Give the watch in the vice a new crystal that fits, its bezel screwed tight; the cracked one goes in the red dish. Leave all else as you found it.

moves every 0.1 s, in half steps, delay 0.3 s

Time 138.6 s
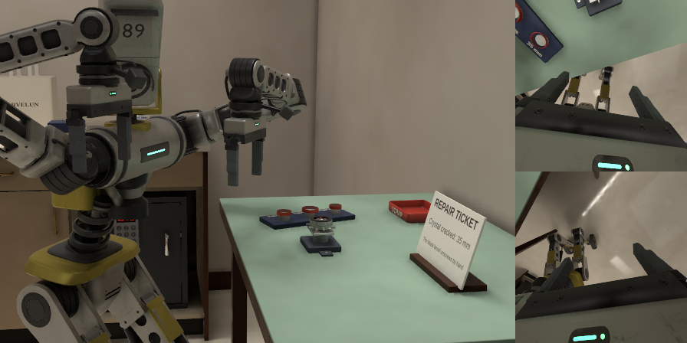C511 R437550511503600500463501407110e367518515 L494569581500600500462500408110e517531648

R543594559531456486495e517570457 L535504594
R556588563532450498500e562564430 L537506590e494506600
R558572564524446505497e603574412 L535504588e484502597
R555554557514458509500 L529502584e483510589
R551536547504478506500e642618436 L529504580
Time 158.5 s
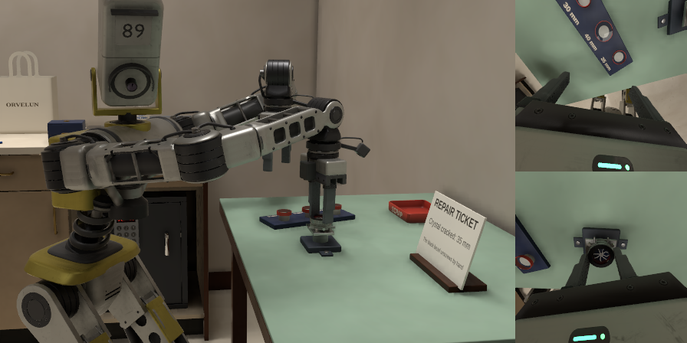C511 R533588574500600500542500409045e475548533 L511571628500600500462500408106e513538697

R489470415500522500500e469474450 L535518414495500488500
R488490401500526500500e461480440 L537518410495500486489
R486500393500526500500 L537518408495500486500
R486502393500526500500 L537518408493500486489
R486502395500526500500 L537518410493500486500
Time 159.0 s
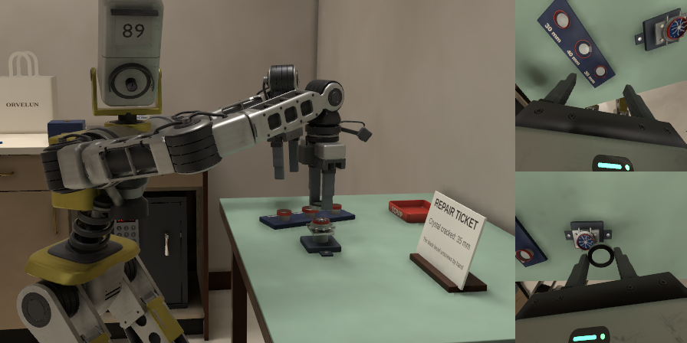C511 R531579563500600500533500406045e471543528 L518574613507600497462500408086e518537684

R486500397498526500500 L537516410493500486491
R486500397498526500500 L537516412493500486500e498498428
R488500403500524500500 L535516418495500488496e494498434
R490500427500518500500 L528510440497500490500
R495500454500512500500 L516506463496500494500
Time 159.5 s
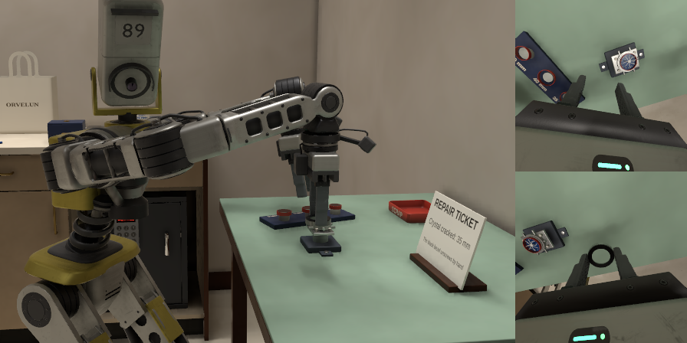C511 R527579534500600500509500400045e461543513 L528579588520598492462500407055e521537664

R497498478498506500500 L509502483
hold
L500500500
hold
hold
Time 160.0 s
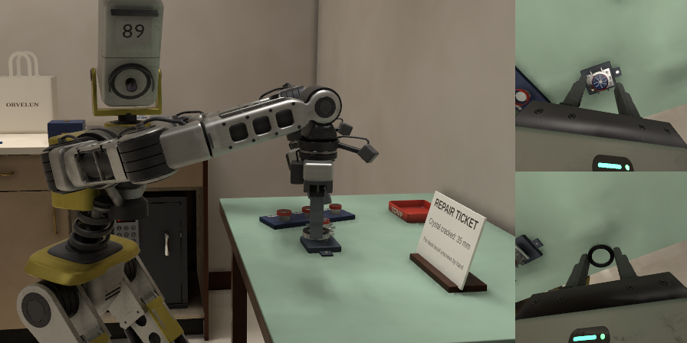C511 R525579517500600500494500400045e456543508 L534582574527596489462500407051e520537652

hold
L500514500
L500530502
L500534502
L500528500
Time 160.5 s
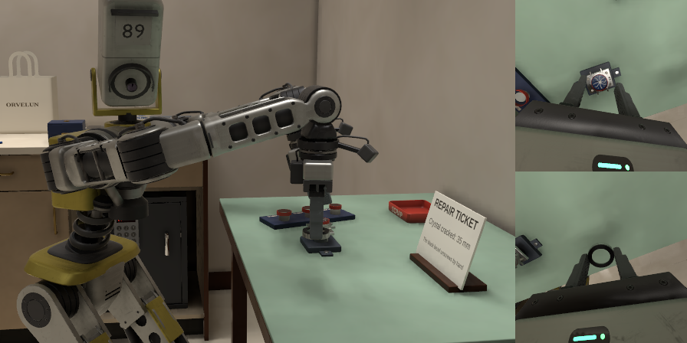C511 R525579517500600500494500400045e456543508 L534582574527596489462500407051e520537652

L500516500
hold
hold
L500500500500500500480
hold
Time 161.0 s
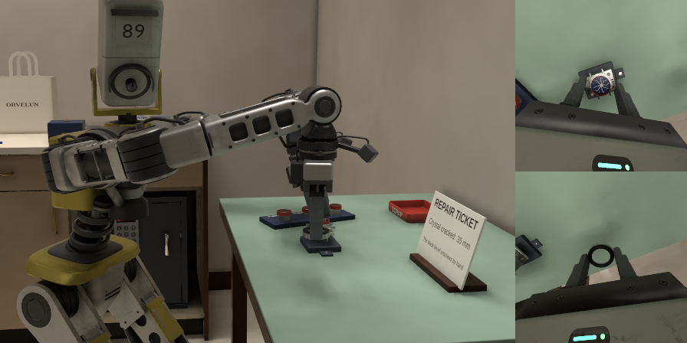C511 R525579517500600500494500400045e456543508 L534589574527596489462500407051e521540652

L500500500
hold
L500500500500502500496
hold
L500500500500500500500
hold
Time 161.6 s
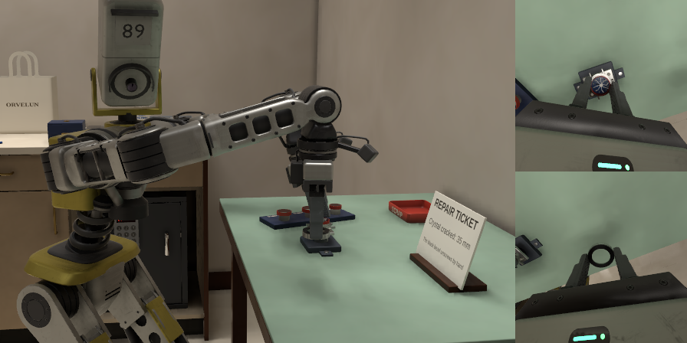C511 R525579517500600500494500400045e456543508 L534589574527596489462500407034e521540652

hold
L500484500
L506468504
L526464528500496500500
L551474553500492500500
L568486570500490500500
L574494576500490500500
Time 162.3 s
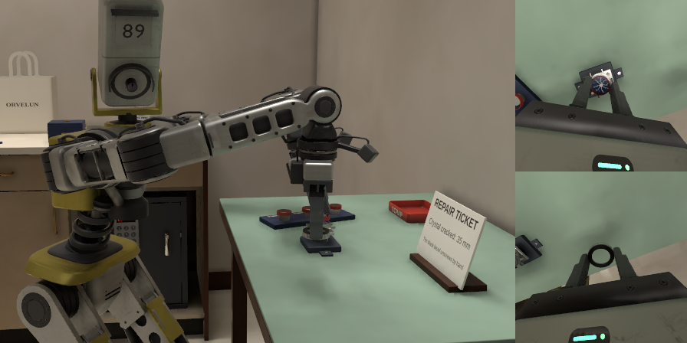C511 R525579517500600500494500400045e456543508 L534585574527596489462500408034e520539653

L576500577500490500500
L576500577500490500500
L574500576502490498500
L574500576502488498500
L574500576500488500500
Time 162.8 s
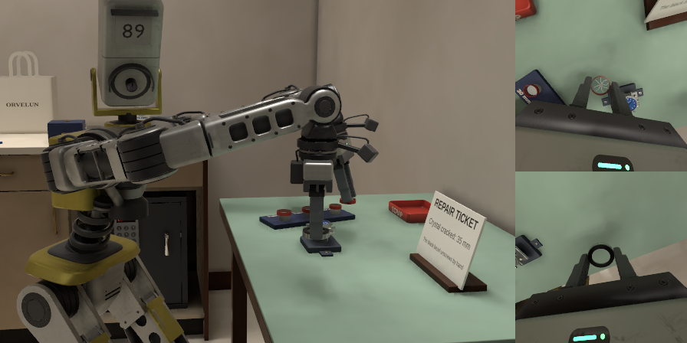C511 R525579517500600500494500400045e456543508 L551582592528596491470499405034e522539667

L574500576500490500500
L576500577500490500500
L576500577500490500500
L576500577500490498500
L574502574500490498500
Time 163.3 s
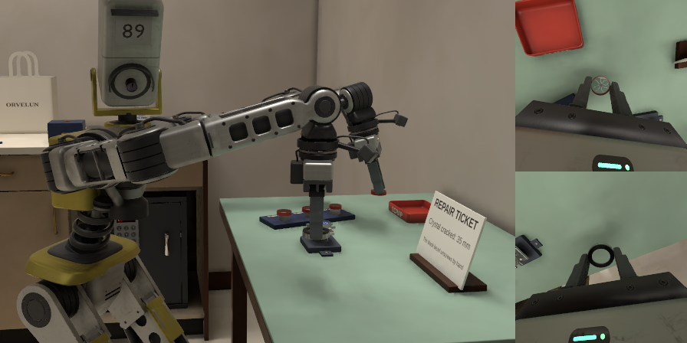C511 R525579517500600500494500400045e456543508 L572582613528596494479500402034e521542678

L566516568500490500500
L557530557500492500500
L534536534500494498500
L511534513
L502522502
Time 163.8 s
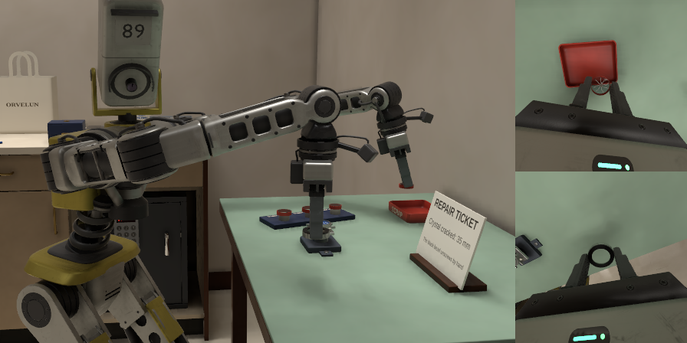C511 R525579517500600500494500400045e456543508 L592583634529596496489499401034e521545680

hold
hold
hold
L500512496
L502526494
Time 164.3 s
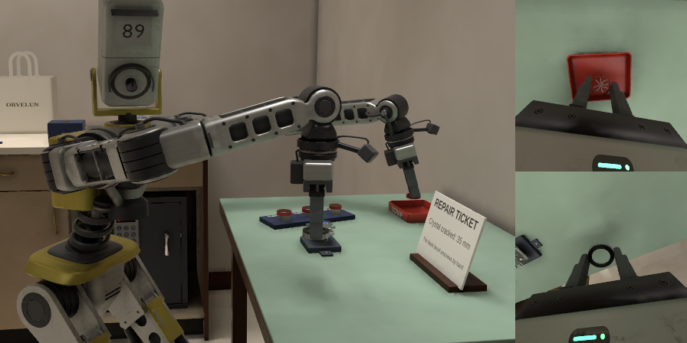C511 R525579517500600500494500400045e456543508 L596590638530595497491500400034e522548681

L504540496
L502544498e502512502
L500538500
L500524500500500500510
hold
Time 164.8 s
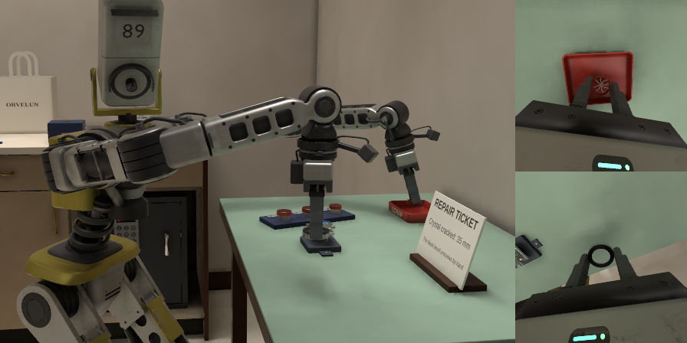C511 R525579517500600500494500400045e456543508 L597595638529596497491500400034e522550681

hold
L500500500
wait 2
L500486500
L496468500
L484446495500500502500
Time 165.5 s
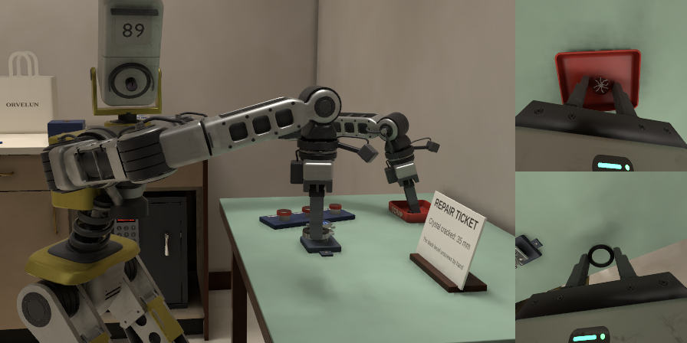C511 R525579517500600500494500400045e456543508 L597601637529596497491500400044e522552681

L468436492502500504500
L441456484502500506500
L415484477502500508503
L403498474501500510500
L399500472499500512500
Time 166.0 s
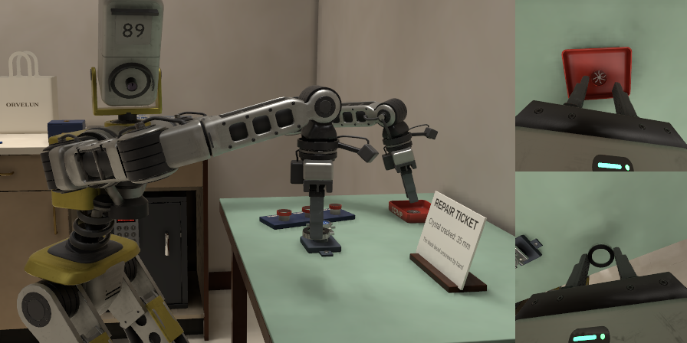C511 R525579517500600500494500400045e456543508 L593591637528596497491500400044e521547682

L399502472499500512500
L399502474501500512500
L401502474501500512500e493488510
L401502472501500512503e496490506
L399502472501500512500e498494502
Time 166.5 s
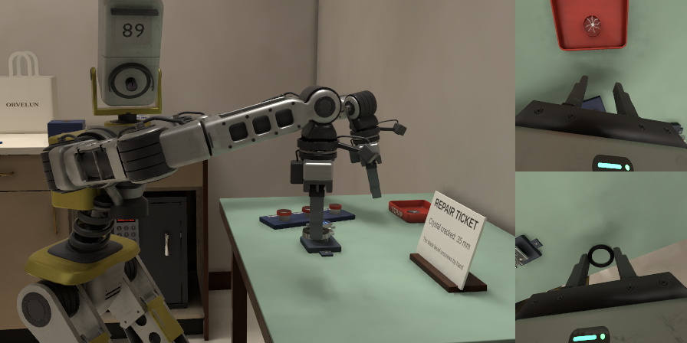C511 R525579517500600500494500400045e456543508 L568588630520598498491500400047e518546691

L399502472501500512500
L401500472499500512500
L401500472499500512500
L403502474501500512500
L411502475501500512500
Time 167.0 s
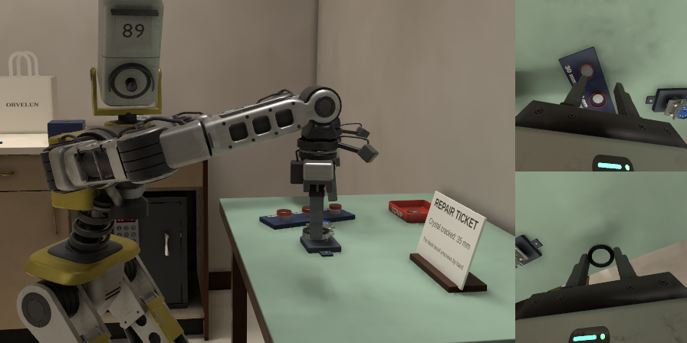C511 R525579517500600500494500400045e456543508 L541589623511599499491500400050e517544692

L433500480
L457500487500502506500
L480500495
L494500500500500502500
L500500500
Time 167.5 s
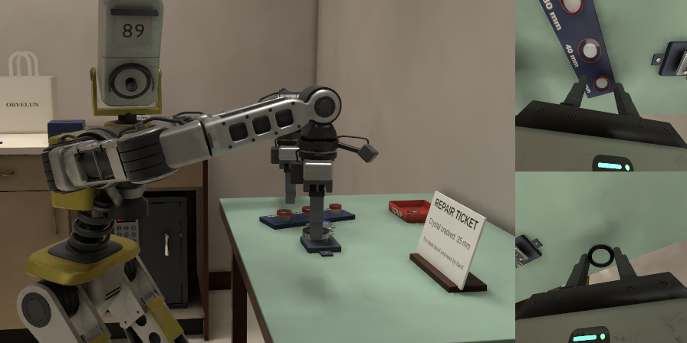C511 R525579517500600500494500400045e456543508 L518589616502600500491500400050e519542688

hold
L500504500
L500516500
L502528500e500504502
L502532500
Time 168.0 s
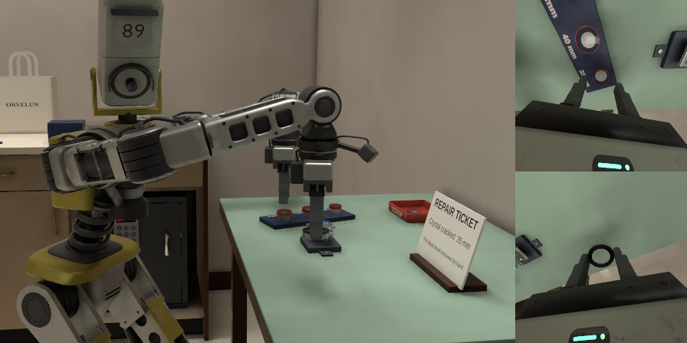C511 R525579517500600500494500400045e456543508 L515589615500600500491500400050e519542687

L500528500
L500516500
L500506500
L500500500
L500500500500500500481
